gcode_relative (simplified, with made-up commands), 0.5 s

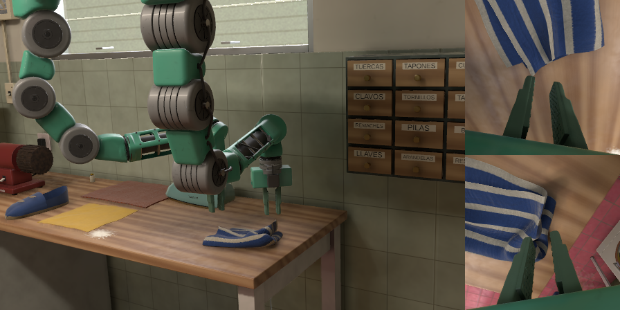R 419 -153 78, 0 0 -100, 69 -72 0, 22. L 375 22 71, 1 0 -100, -94 34 -1, 22. Base. Camera -844 -1056 579, 76 62 -20, 63 -78 -5

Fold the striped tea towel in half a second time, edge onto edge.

T1 G91 G1 X-26.8 Y-10.5 Z1.8 A0.1 B-0.3 C19.1 S21.8
T2 G91 G1 X-22.6 Y-5.4 Z1.6 A0.0 B0.0 C11.2 S21.8
